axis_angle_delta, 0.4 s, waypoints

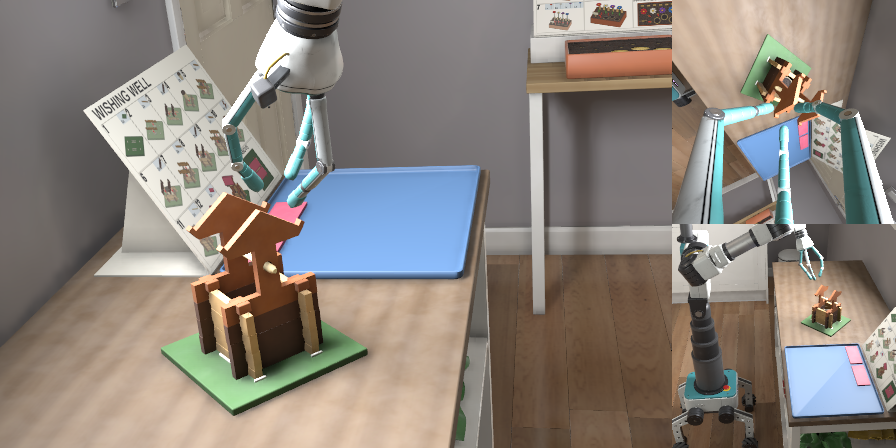R 578 32 1045, 31 -30 -90, 66 -62 43, 37, tips 0 -25 199, 21 12 199, -21 12 200. Base. Camera 315 948 1383, 20 -90 -38, -98 -18 -10

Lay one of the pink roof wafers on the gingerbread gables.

position: 2.1 -10.2 -2.5; rotation: 0.24 0.58 0.78 11.3; gripper: 8.8; thumb: 0.0 -2.7 0.0; index: 2.4 1.4 0.0; middle: -2.4 1.4 0.0
base: 0.0 -0.1 0.0
